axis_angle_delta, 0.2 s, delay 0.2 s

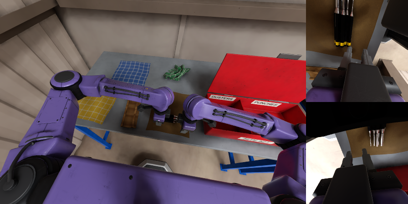R 345 -113 60, 0 0 -100, 100 -3 0, 30. L 367 15 58, 1 0 -100, -100 4 -1, 30. Base. Head 9 56. Camera 120 11 600, 55 8 -83, 15 -99 0

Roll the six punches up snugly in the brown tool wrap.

right position: -0.4 0.4 -2.2; rotation: 0.88 -0.48 -0.03 0.2
left position: -2.0 1.2 -2.0; rotation: 0.50 0.86 0.08 0.3
base: 0.0 0.0 0.0
head: 0.0 -0.1
